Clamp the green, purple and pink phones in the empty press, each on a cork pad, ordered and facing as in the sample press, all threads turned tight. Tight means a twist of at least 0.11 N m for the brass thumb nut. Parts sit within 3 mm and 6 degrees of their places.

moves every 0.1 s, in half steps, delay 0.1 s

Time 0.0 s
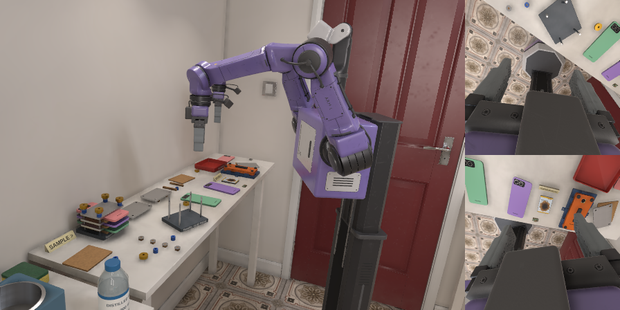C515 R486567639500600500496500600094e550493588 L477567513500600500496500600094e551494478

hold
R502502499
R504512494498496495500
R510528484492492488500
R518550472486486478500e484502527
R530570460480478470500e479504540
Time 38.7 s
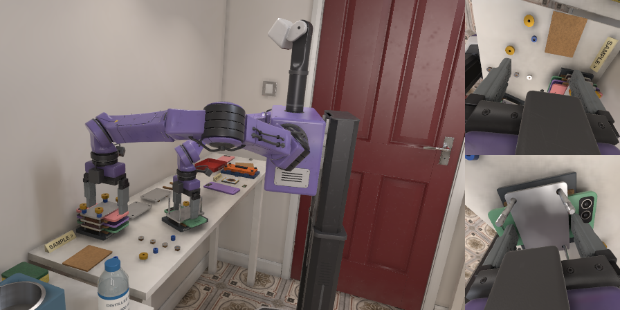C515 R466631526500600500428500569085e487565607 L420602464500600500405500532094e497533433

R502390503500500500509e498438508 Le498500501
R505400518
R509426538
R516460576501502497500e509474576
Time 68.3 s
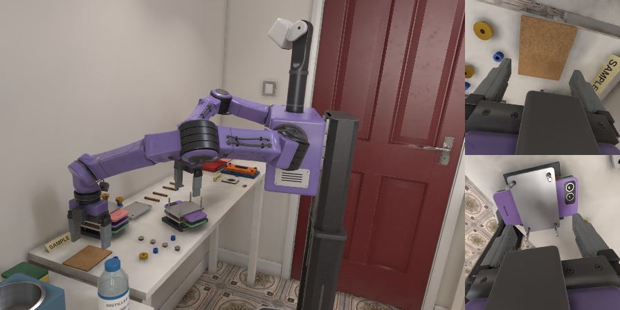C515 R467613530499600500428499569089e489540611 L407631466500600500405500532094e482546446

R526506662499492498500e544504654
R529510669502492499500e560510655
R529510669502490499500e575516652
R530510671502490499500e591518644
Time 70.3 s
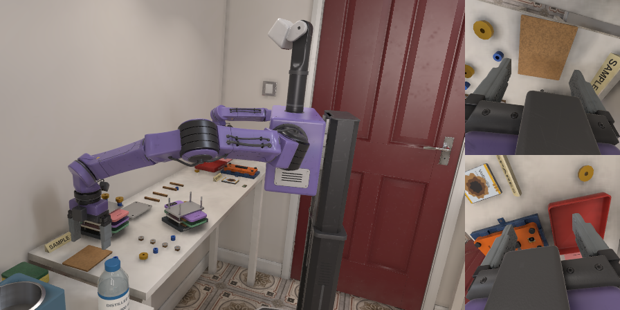C515 R488618667500600499411500546089e572562678 L407631466500600500405500532094e482546446

R528510672503488501500
R529510674503490501500
R529510674503490501500
R529512669502492499500
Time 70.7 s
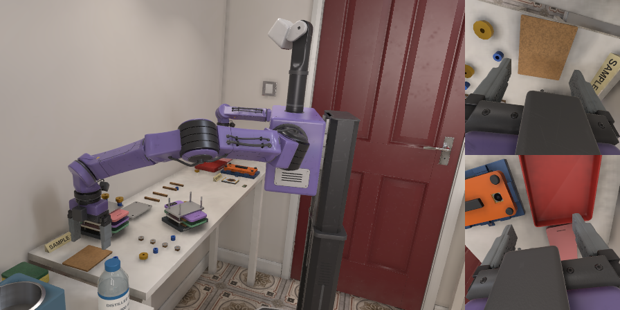C515 R492620695500600499409500540089e574563677 L407631466500600500405500532094e482546446

R526518654
R523526632503496501500
R516538594
R511546558
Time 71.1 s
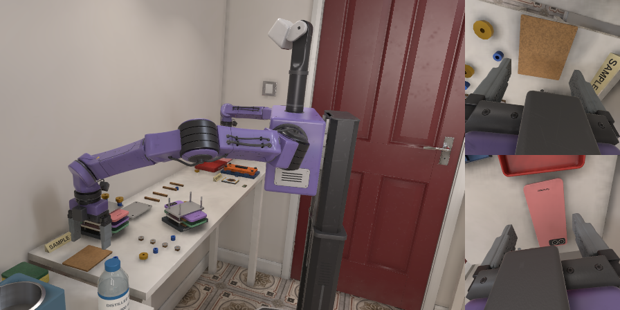C515 R497623725500600498407501536089e566560679 L406631466500600500405500532094e482546446

R505538528504500499500
hold
hold
hold
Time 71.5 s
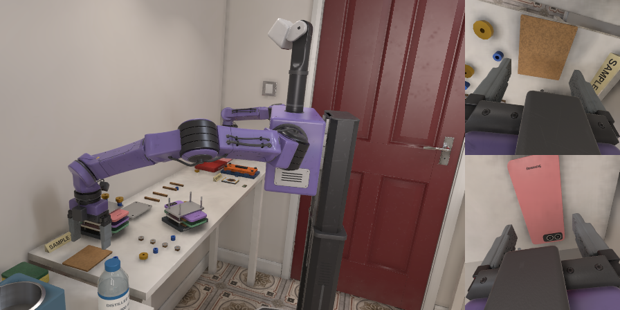C515 R498629732500600500407500536089e561559679 L406631466500600500405500532094e482546446

hold
L498512489
L495526479
L494540477
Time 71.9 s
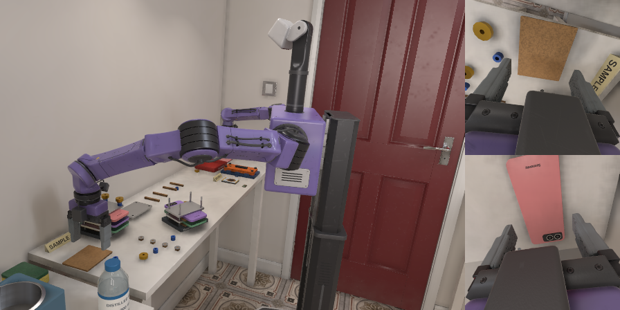C515 R498630732500600500407500536089e561559679 L406632465500600500405500532094e482546446

L495546482
L498542489e497526502
L499532496
hold
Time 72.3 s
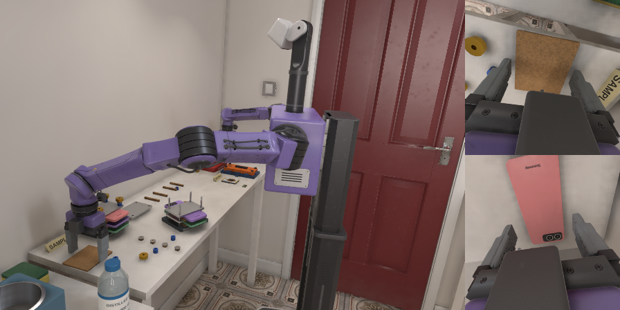C515 R498630732500600500407500536089e561559679 L406639462500600500405500532094e481550447

L500508500
hold
hold
hold
L500500500500500500487
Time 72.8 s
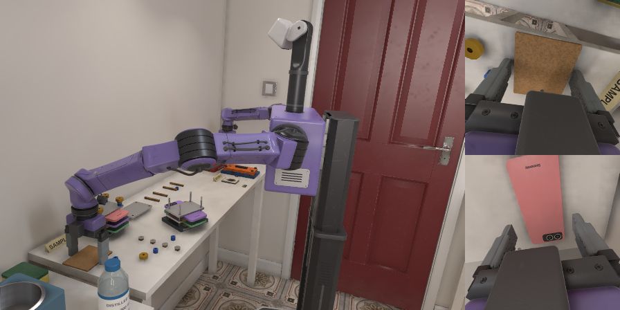C515 R498630732500600500407500536089e561559679 L406641462500600500405500532094e481552447

hold
hold
hold
L500496500500500500495
L500478500
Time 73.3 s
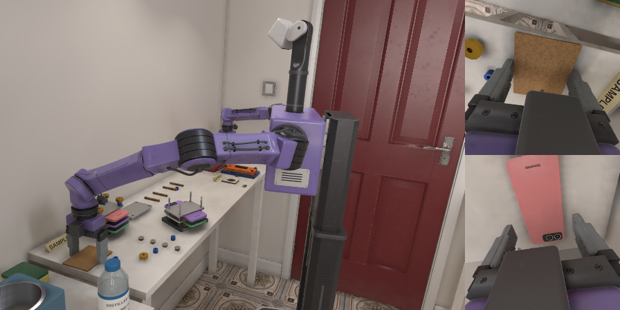C515 R498630732500600500407500536089e561559679 L406641462500600500405500532086e481552447

L500452500500502500500
L503416501500510500500
L506388505500524500500e525454476
L515382514500544500500
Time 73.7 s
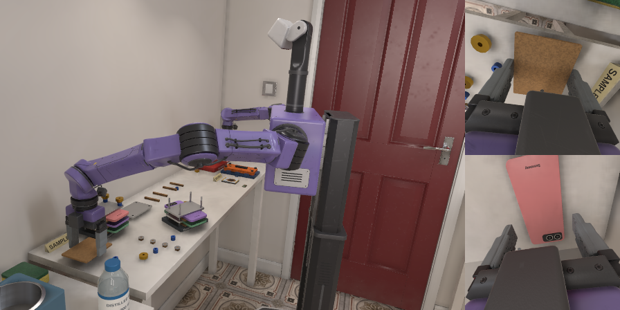C515 R498630732500600500407500536089e561559679 L406632462500600500406500535086e482548446

L524394525500564500500
L539418539500576500500
L553440553499582498500
L571460575501586497500e530486470
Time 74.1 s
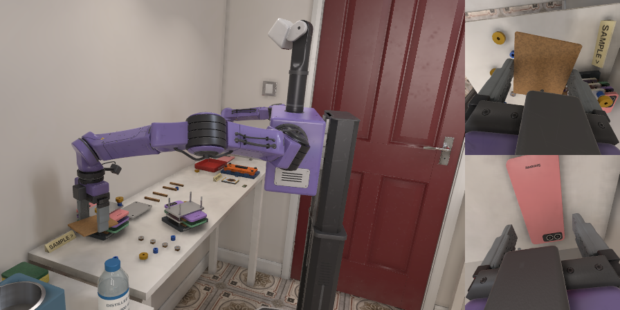C515 R498630732500600500407500536089e561559679 L410615467499600500424499566086e487541441

L585476589501590497500
L596486602501594497500
L602492607500594500500
L604494610500594500500e509498492
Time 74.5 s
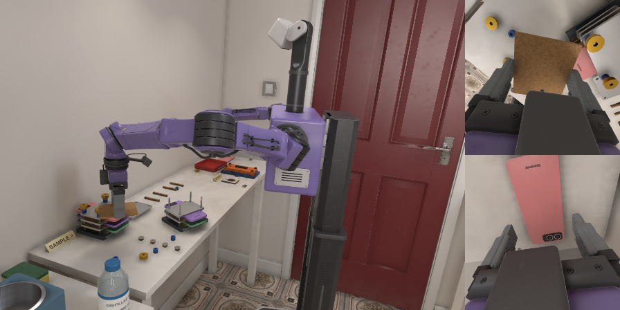C515 R498630732500600500407500536089e561559679 L424610482500600500467500594086e492538436

L604496610502594499500
L606496609501594497500
L606496609501594497500
L604496610500592500500e479492526
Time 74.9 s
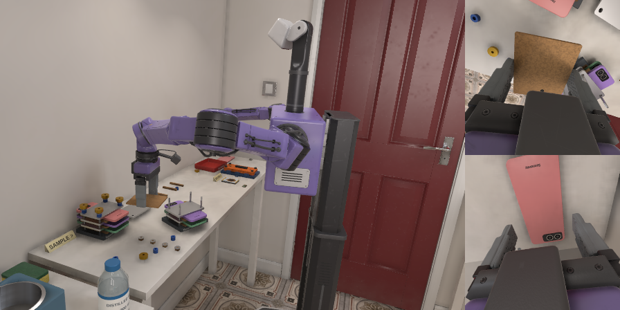C515 R498630732500600500407500536089e561559679 L441609500500600500521500598086e493537436

L603498609500588500500e474494532
L596498602502570499500e471492539
L584502588501548497500e471490542
L563512564
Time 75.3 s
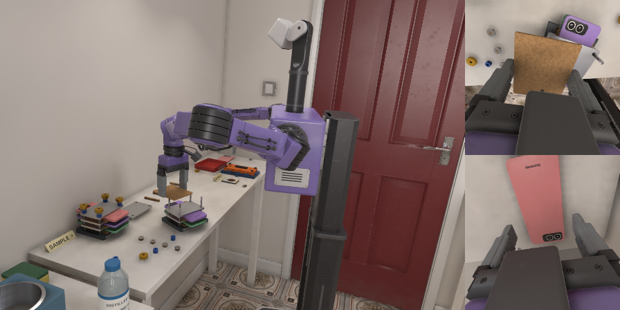C515 R498630732500600500407500536089e561559679 L458609518499600500563501578086e489536441

L540524541502512499500
L521524520502504499500
hold
hold
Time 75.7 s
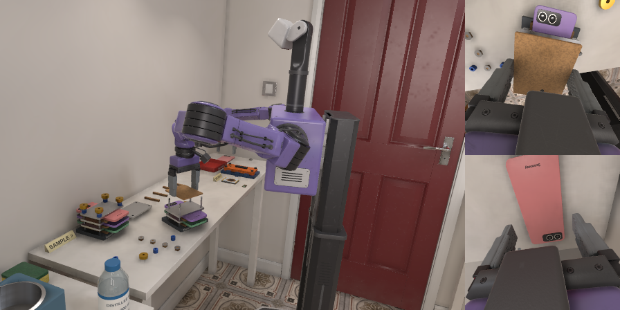C515 R498630732500600500407500536089e561559679 L464612525500600500569500573086e485535446

hold
hold
L505508507
L508518512
L508524512
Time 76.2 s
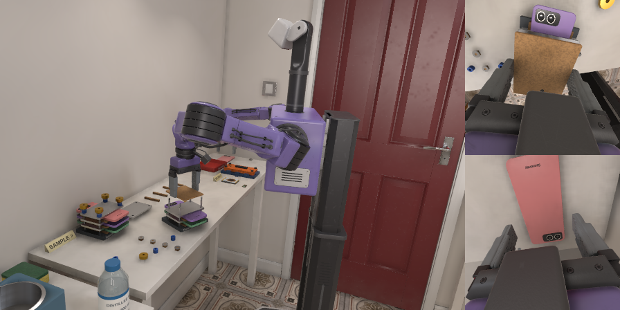C515 R498630732500600500407500536089e561559679 L465613525500600500569500573086e485535446

L505526507
L501528502
L499534498
L499544498e491524504
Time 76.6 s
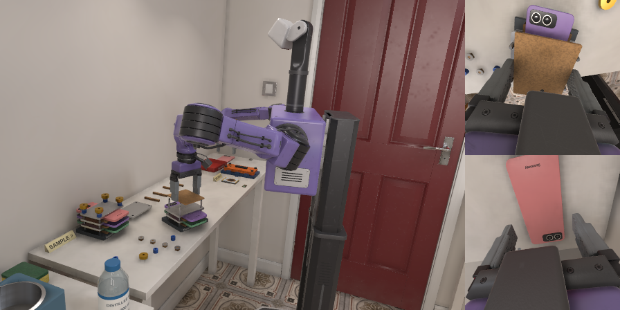C515 R498630732500600500407500536089e561559679 L466617526500600500569500573086e484537448

L500550500e489528505
L500544500e491526504
L500534500
hold
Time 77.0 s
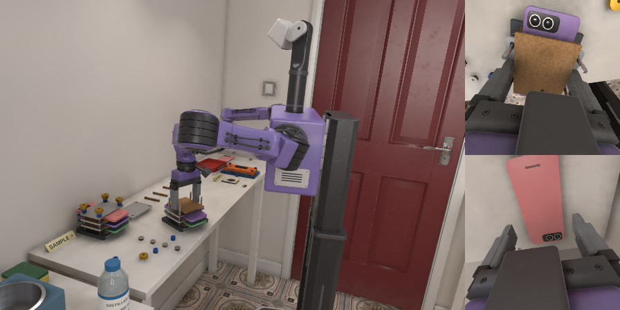C515 R498630732500600500407500536089e561559679 L466625526500600500569500573086e482541449

hold
hold
hold
L500500500500500500510
L500500500500500500507
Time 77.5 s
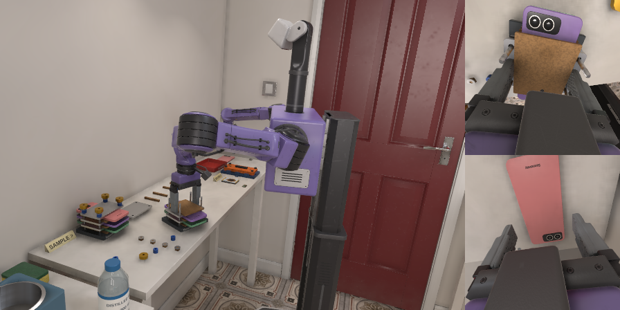C515 R498630732500600500407500536089e561559679 L466627526500600500569500573086e481542449

hold
hold
L502488499
L502466499
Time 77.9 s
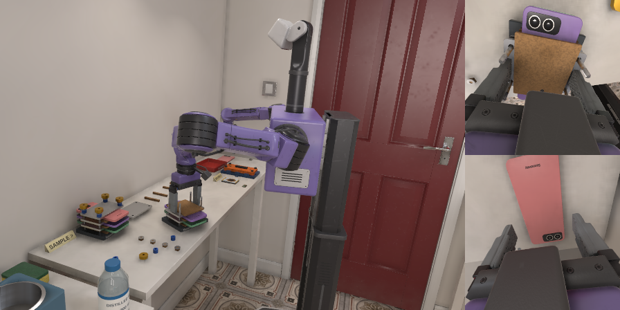C515 R498630732500600500407500536089e561559679 L466627526500600500569500573093e481542449

L499440498
L497418495e520464484
L490418478500512500500e527474469
L477434453500528500500e533494453
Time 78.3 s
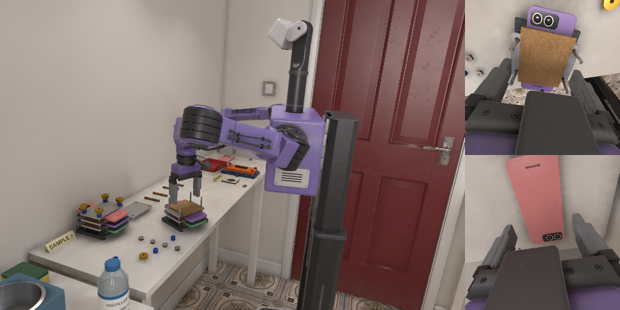C515 R498630732500600500407500536089e561559679 L465617526500600500569500573093e483538448

L459456422500550500500e543514435
L445470395500570500500e552532423
L435478377500584500500e558542422
L431480368500592500500e557542432
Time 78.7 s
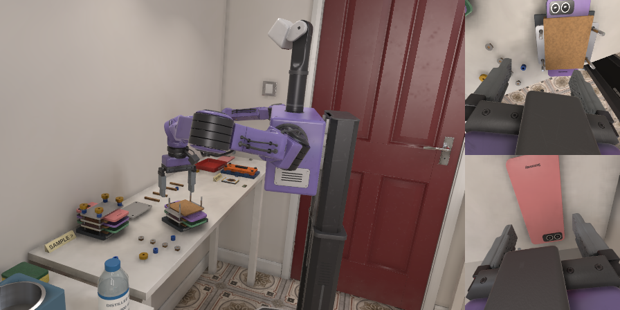C515 R498630732500600500407500536089e561559679 L458609513500600501587500549093e490539438

L430480366498596501500e556538440
R501500502 L430480366498596501500e551534451
L430480366498592501500e543532461
L431480368498582501500
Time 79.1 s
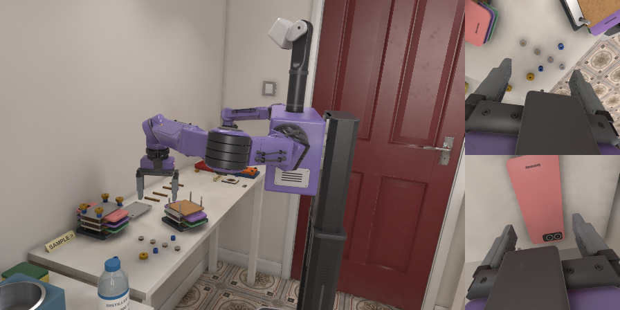C515 R498630732500600500407500536089e561559679 L447605491500600501600500496093e500545427

L439484382497562499500
L453488406498538501500
L467492438
L482494466
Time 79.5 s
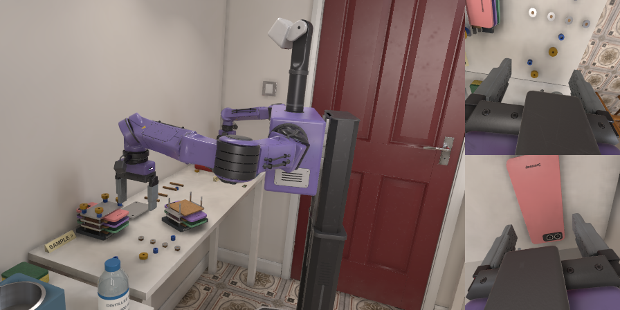C515 R498630732500600500407500536089e561559679 L437602472500600501593500462093e505549423

hold
hold
hold
hold
R497514492
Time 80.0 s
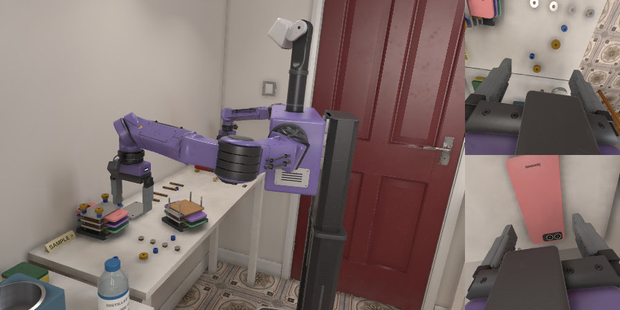C515 R498630732500600500407500536089e561559679 L436602469500600501592500461093e506549422

R494530487
R494544487
R495548493
R498542497
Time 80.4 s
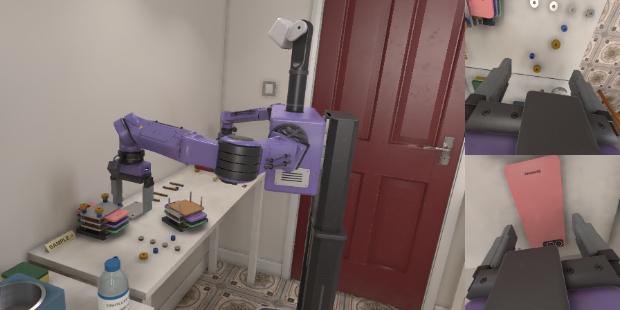C515 R497635731500600500407500536089e560559679 L436602469500600500592500461093e506549422

R500532500
R500518500
hold
hold
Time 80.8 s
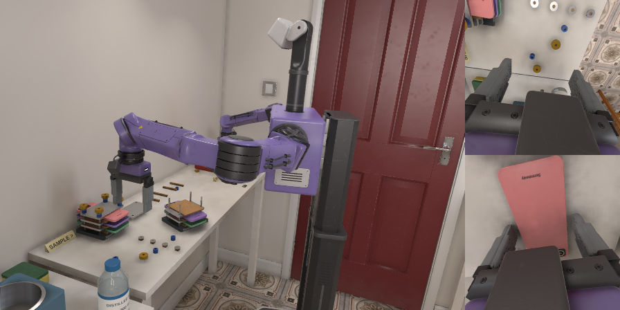C515 R497640731500600500407500536089e558559679 L436602469500600500592500461093e506549422

hold
R502500499500500500478
hold
hold
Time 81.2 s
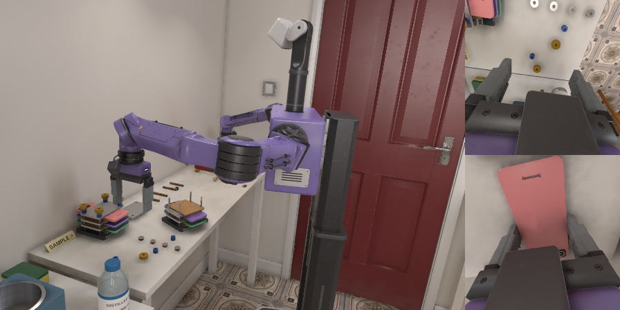C515 R497640731500600500407500536073e558559679 L436602469500600500592500461093e506549422

hold
R500496500500500500492
R500476500
R499450496
R495420479
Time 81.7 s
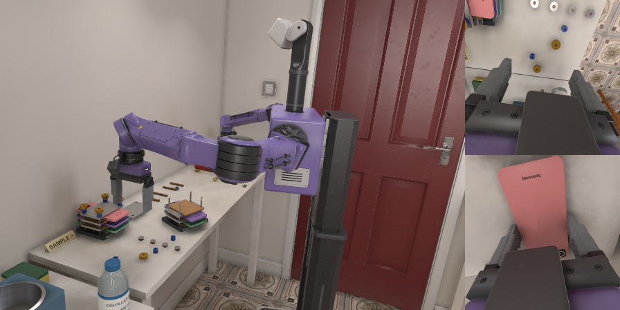C515 R497638731500600500407500536074e559559679 L436602469500600500592500461093e506549422

R494402456500496500500
R489410420500492500500
R484430388500486500500
R478456362500480500500
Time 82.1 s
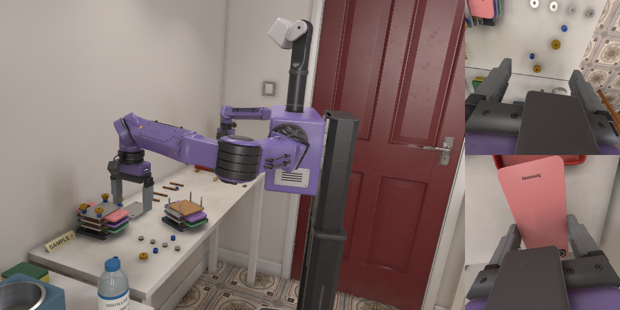C515 R496624722500600501406499534074e566560679 L436602469500600500592500461093e506549422

R475472347499474498500
R475480340499472498500
R476484337497470499500
R478484336497470499500
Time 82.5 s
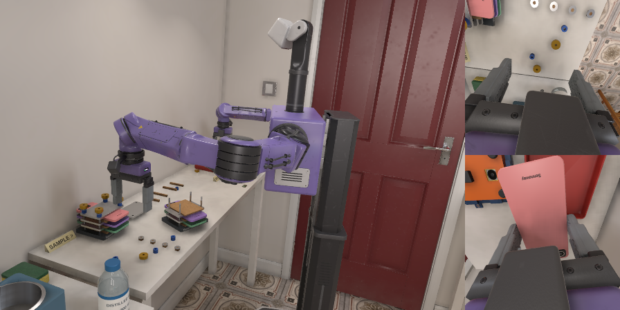C515 R492619701500600501402500522074e573563677 L436602469500600500592500461093e506549422

R478486336497468499500
R478486336497468499500
R476486334497468499500
R476486334499470498500
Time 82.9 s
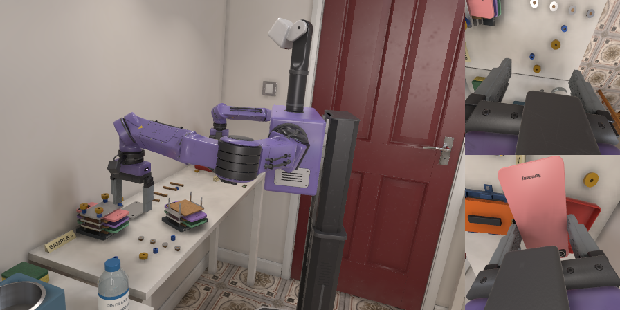C515 R488617674500600501400500504074e572563678 L436602469500600500592500461093e506549422

R476486334499470498500
R478486336499470498500
R478486336497470499500e402464502
R478486336498470501500e391462492
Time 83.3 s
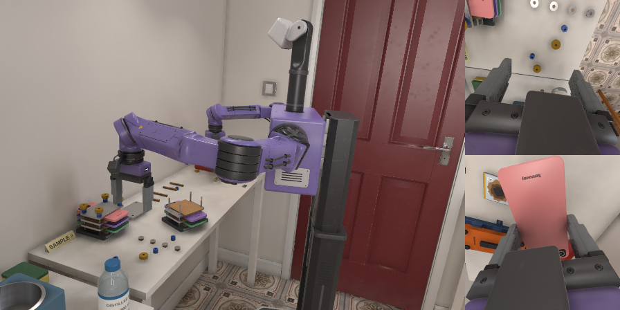C515 R483614643500600501401500485074e561558679 L436602469500600500592500461093e506549422

R478486336497468499500e374460479
R478486333497468499500e366456468
R476486334497468499500e362454454
R479486335498470501500e359458436
